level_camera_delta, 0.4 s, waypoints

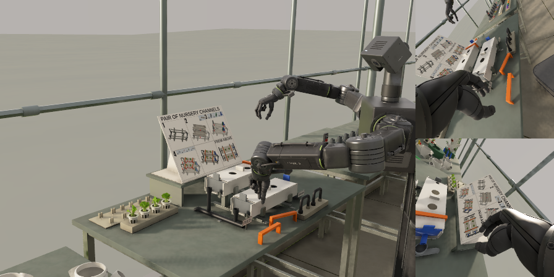R 272 394 2029, -14 99 -3, -98 -14 -16, 20, tips 12 23 105, 20 56 105, 5 56 105, -8 34 55, -18 33 49. L 192 539 1364, 0 100 2, -2 2 -100, 27, tips 12 -20 104, 20 -59 105, 6 -59 105, -9 -34 56, -18 -33 50. Base. Camera 1545, 0 24 97, 100 -2 0

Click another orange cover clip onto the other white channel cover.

R500591501500500500499t500500500m500500500r500500499l500500500 L500591500500500500499t500501500i500499500m500499500r500500500l500500500 B500500500
